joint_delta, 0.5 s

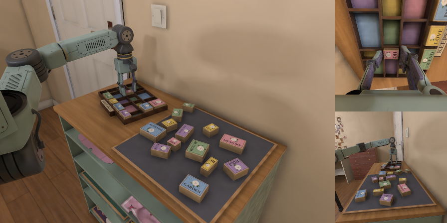R joints -56 97 85 76 84 96 95, 803 178 43, 0 0 -100, -90 44 0, 45. Torso joints 578. Base. Camera 107 -429 494, 73 42 -53, 50 -87 0

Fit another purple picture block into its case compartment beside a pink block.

R504523482497482522513503 B500500500
